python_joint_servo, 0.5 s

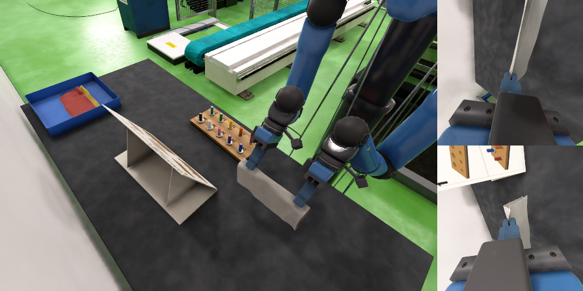R joints -25 7 131 -11 -105 104, 498 -71 212, 56 5 -83, -82 -7 -56, 2. L joints -24 5 134 -16 -107 -71, 484 101 213, 56 4 -83, -82 -7 -56, 2. Torso joints 725. Base. Camera 870 178 786, -45 -49 -75, -76 65 3
right.servo_j([-0.428, 0.129, 2.284, -0.195, -1.837, 1.807])
right.gripper.move(0.002)
left.servo_j([-0.418, 0.089, 2.340, -0.285, -1.876, -1.233])
left.gripper.move(0.002)
torso.move(0.725)
base.move(0.000, 0.000, 0.000)

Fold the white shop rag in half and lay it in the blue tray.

right.servo_j([-0.439, 0.105, 2.319, -0.204, -1.835, 1.807])
right.gripper.move(0.000)
left.servo_j([-0.439, 0.069, 2.371, -0.304, -1.881, -1.220])
left.gripper.move(0.000)
